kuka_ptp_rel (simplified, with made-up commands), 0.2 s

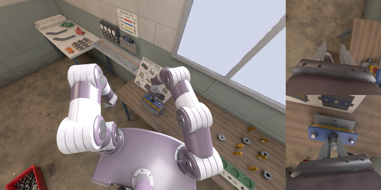R joints -27 54 12 80 0 33 -143, 479 22 155, 1 0 -100, -17 -99 0, 24. L joints 20 -8 73 104 -123 17 -22, 321 344 193, 23 35 -91, 83 -55 0, 44. Torso joints 891. Base. Camera 12 16 904, 53 11 -84, 21 -98 0

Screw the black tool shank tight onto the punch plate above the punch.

R: PTP_REL {A1 0.17, A2 -0.23, A3 0.38, A4 -0.11, A5 0.32, A6 -0.10, A7 23.36}
R: GRIP(0.3)
L: PTP_REL {A1 -0.06, A2 -0.08, A3 0.01, A4 0.08, A5 0.02, A6 0.03, A7 0.03}
